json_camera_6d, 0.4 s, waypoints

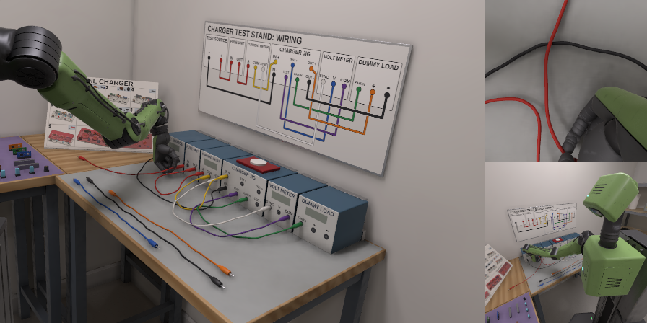R -230 29 1461, 70 67 -24, -48 69 54, 0, tips 17 36 107, 19 51 108, 7 44 65, -10 42 58. Base. Camera 536, 11 -95 -31
{"arm": {"position": [-0.230, 0.029, 1.461], "rotation": [-0.527, 0.264, -0.808, -0.480, 0.692, 0.539], "gripper": 0.000, "thumb": [0.017, 0.036, 0.107], "index": [0.019, 0.051, 0.108], "middle": [0.007, 0.044, 0.065], "ring": [-0.010, 0.042, 0.058]}, "base": [0.000, 0.000, 0.000]}

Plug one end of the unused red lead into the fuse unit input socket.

{"arm": {"position": [-0.225, 0.028, 1.465], "rotation": [-0.523, 0.258, -0.813, -0.490, 0.690, 0.533], "gripper": 0.000, "thumb": [0.017, 0.040, 0.104], "index": [0.020, 0.047, 0.106], "middle": [0.007, 0.044, 0.065], "ring": [-0.010, 0.042, 0.058]}, "base": [0.000, 0.000, 0.000]}
